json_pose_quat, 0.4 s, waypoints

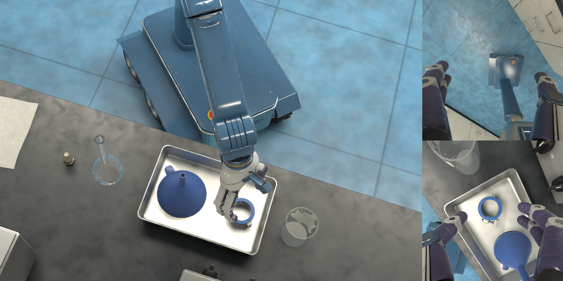R 721 -330 114, 29 5 -96, 33 -94 5, 77, tips 0 -48 146, 12 46 147, -12 47 146. L 547 225 391, 0 0 -100, 0 -100 0, 126, tips 0 75 145, 12 -74 147, -12 -74 147. Camera 1007 -639 1295, -34 24 -91, 46 89 6
{"right": {"position": [0.721, -0.330, 0.114], "rotation": [0.000, -0.974, -0.169, -0.150], "gripper": 0.077, "thumb": [0.000, -0.048, 0.146], "index": [0.012, 0.046, 0.147], "middle": [-0.012, 0.047, 0.146]}, "left": {"position": [0.547, 0.225, 0.391], "rotation": [0.000, -1.000, 0.000, 0.002], "gripper": 0.126, "thumb": [0.000, 0.075, 0.145], "index": [0.012, -0.074, 0.147], "middle": [-0.012, -0.074, 0.147]}}

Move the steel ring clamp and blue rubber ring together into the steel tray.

{"right": {"position": [0.720, -0.330, 0.168], "rotation": [0.001, -0.975, -0.169, -0.146], "gripper": 0.076, "thumb": [0.000, -0.047, 0.146], "index": [0.012, 0.047, 0.147], "middle": [-0.012, 0.047, 0.147]}, "left": {"rotation": [0.000, -1.000, 0.000, 0.001]}}
